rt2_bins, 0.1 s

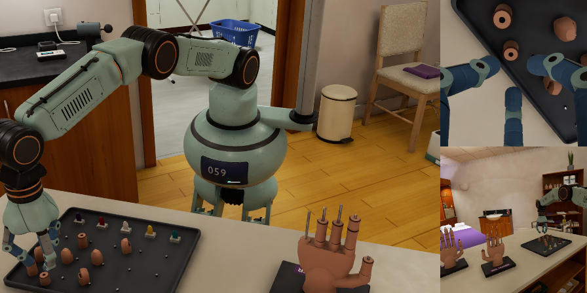R 632 -224 73, -1 1 -100, -46 89 1, 30, tips 0 -23 147, 20 11 147, -20 11 147. Base. Camera 1192 267 684, -85 -21 -48, -25 97 1

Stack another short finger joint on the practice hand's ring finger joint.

0 128 127 125 128 128 128 201 128 128 128 128 128 128 128 128 128 128 128 128
